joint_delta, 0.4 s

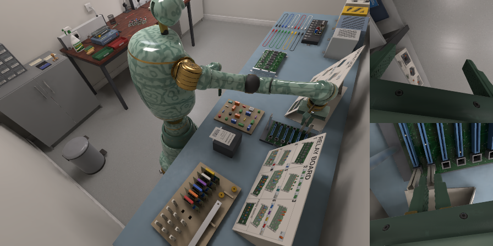R joints 71 10 62 60 84 127 44, 509 -558 916, 0 0 -100, -52 85 0, 11. L joints 14 -3 -22 91 42 -122 65, 398 105 706, 0 0 -100, 0 100 0, 110. Torso joints 326. Base. Camera -166 -869 1697, 16 62 -77, 89 -42 -15

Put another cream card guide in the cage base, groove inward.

R499498500504499501498511 B500500500
